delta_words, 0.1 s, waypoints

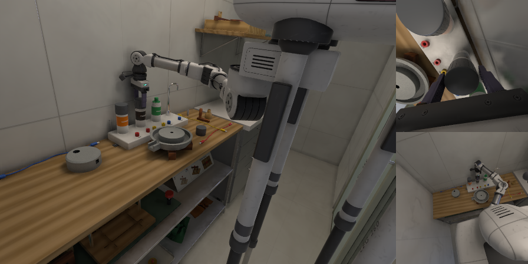R -271 352 1050, 0 100 0, -66 0 75, 69. Base. Camera 1325, 4 43 90, 100 -10 0

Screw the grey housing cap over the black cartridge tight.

R right 0 cw 4 close 40 B500500500
